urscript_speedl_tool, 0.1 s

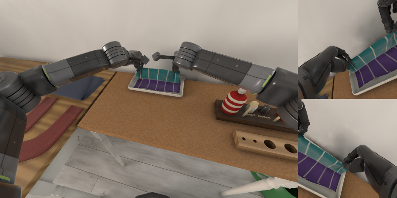R 121 341 515, 3 95 32, 16 -32 94, 0, tips 13 39 125, 25 47 125, 5 50 126, -10 43 56, -22 42 51. L -65 346 541, 9 95 31, -27 32 -91, 0, tips 20 -54 120, 23 -66 125, 6 -52 123, -10 -43 56, -22 -42 51. Base. Head 12 36. Camera 453, -3 73 68, 100 4 0

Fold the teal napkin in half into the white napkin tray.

speedl(in_tool([-0.013, 0.075, -0.017, 0.00, 0.00, 0.00]), a=5) # right
rq_move(255) # right
set_thumb([0.000, 0.000, 0.000]) # right
set_index([0.000, 0.000, 0.000]) # right
set_middle([0.000, 0.000, 0.000]) # right
set_ring([0.000, 0.000, 0.000]) # right
set_little([0.000, 0.000, 0.000]) # right
speedl(in_tool([-0.004, -0.073, -0.022, 0.00, 0.00, 0.00]), a=5) # left
rq_move(255) # left
set_thumb([0.000, 0.000, 0.000]) # left
set_index([0.000, 0.000, 0.000]) # left
set_middle([0.000, 0.000, 0.000]) # left
set_ring([0.000, 0.000, 0.000]) # left
set_little([0.000, 0.000, 0.000]) # left
set_base([0.000, 0.000, 0.00])
set_head([0.00, 0.00])
